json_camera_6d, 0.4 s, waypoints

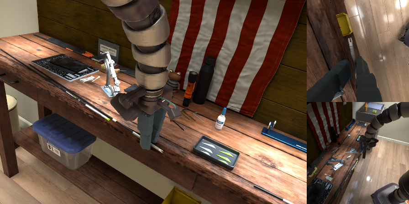R -21 125 739, -7 80 59, -63 42 -65, 14. Camera 1377, 16 -85 -50
{"arm": {"position": [-0.021, 0.125, 0.739], "rotation": [0.771, 0.420, -0.478, -0.632, 0.420, -0.651], "gripper": 0.014}}

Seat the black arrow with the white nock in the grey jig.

{"arm": {"position": [-0.061, 0.104, 0.765], "rotation": [0.771, 0.423, -0.477, -0.637, 0.473, -0.609], "gripper": 0.019}}
